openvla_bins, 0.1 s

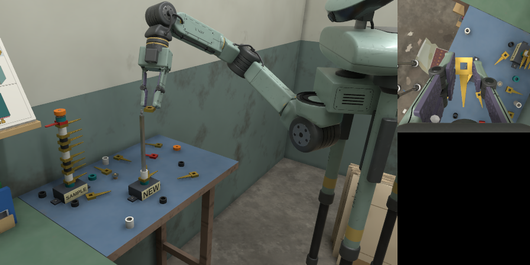R -136 -90 952, -11 99 -5, -98 -10 17, 25. Base. Camera 608, 3 -92 -39

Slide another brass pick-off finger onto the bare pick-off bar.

123 125 133 127 148 136 33 128 128 128
